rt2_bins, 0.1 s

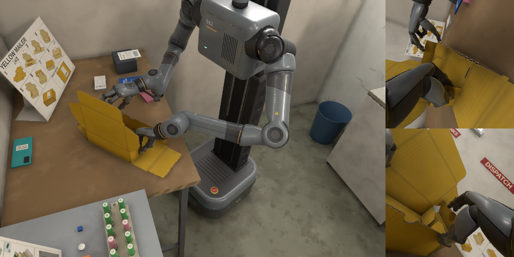R 528 -214 903, 66 -25 -71, 74 2 67, 74, tips 16 5 124, 28 94 127, 6 97 125, -13 40 64. L 544 4 832, 52 -2 -86, -14 98 -11, 0, tips 15 -40 122, 24 -53 125, 6 -53 123, -13 -54 120. Base. Camera 909 672 1743, -49 -49 -72, -75 66 5

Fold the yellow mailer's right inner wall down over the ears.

0 128 128 128 128 129 128 0 128 128 128 128 130 127 128 128 128 128 128 128 128 128 128 128 128 128 255 128 128 128 128 128 128 128 128 128 128 128 128 128 128 128
